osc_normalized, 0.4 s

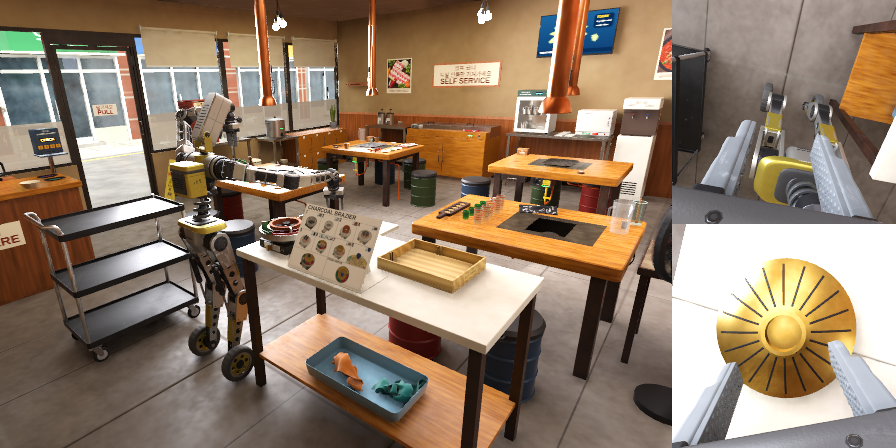R 570 -436 109, 23 13 -97, 51 -86 0, 70. L 313 139 456, 0 0 -100, 0 -100 0, 46. Base. Camera -1112 -1986 798, 69 64 -33, 67 -74 -3

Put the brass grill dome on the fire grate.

[0.039, 0.024, -0.126, 0.000, 0.000, 0.000, -0.28, 0.000, 0.000, 0.000, 0.000, 0.000, 0.000, 0.17, 0.000, 0.000, 0.000]
